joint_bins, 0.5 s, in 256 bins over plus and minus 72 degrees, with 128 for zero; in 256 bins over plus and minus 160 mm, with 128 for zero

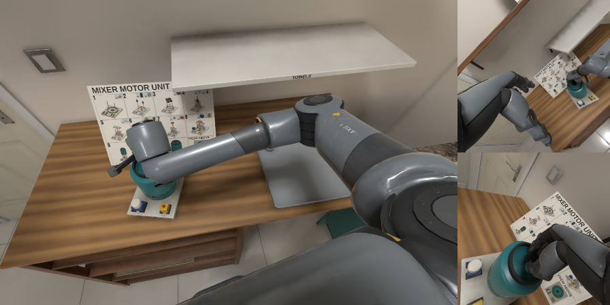R joints 62 32 -81 107 26 -70 79, 533 91 1079, 5 2 -100, 94 33 5, 21, tips 17 29 123, 25 67 124, 6 67 124, -14 43 56. L joints 16 87 43 125 109 -104 26, 391 327 1482, 0 1 -100, -94 34 0, 96, tips 17 13 122, 29 -106 123, 6 -107 125, -18 -107 121. Torso joints 845. Base. Head -20 54. Camera 119 -25 1591, 56 -20 -80, -34 -94 0

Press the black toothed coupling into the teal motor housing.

126 127 127 126 126 130 128 18 128 128 128 128 128 128 128 128 128 128 128 128 128 128 128 128 128 128 128 255 128 128 128 128 128 128 128 128 128 128 128 128 128 128 128 128 128 128
